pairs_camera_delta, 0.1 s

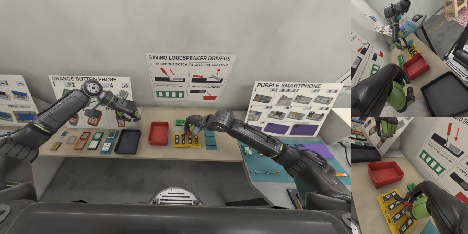R 71 79 615, -17 67 72, -51 -68 52, 9, tips 15 34 125, 24 59 126, 6 58 125, -10 41 58, -22 41 53. L -220 21 601, 1 61 79, -100 0 1, 2, tips 18 -35 106, 18 -59 108, 6 -43 74, -10 -40 66, -22 -39 60. Base. Camera 604, 0 -62 -79

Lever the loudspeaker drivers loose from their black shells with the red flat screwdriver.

R: position x=+31 y=+12 z=+0 rotation rx=+1.9 ry=-8.0 rz=-14.7 grip=-9 thumb thumb_x=+1 thumb_y=+6 thumb_z=-2 index index_x=-1 index_y=-4 index_z=-1 middle middle_x=+0 middle_y=-2 middle_z=-1 ring ring_x=+0 ring_y=+0 ring_z=+0 little little_x=+0 little_y=+0 little_z=+0 | L: position x=+0 y=+0 z=+0 rotation rx=+0.0 ry=+0.0 rz=+0.0 grip=+1 thumb thumb_x=+0 thumb_y=+0 thumb_z=+1 index index_x=+0 index_y=+0 index_z=+0 middle middle_x=+0 middle_y=+0 middle_z=+0 ring ring_x=+0 ring_y=+0 ring_z=+0 little little_x=+0 little_y=+0 little_z=+0 | base forward=+0 left=+0 turn_left=+0.0
